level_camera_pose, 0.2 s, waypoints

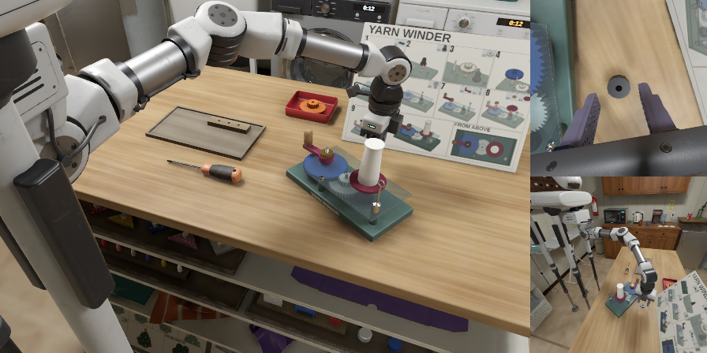R 252 606 803, 0 100 0, 56 0 83, 46. Base. Camera 1470, -1 64 77, 100 1 0
R563651451500600500556500583046 B500500500

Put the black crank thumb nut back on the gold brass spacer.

R563657451500600500557500582042
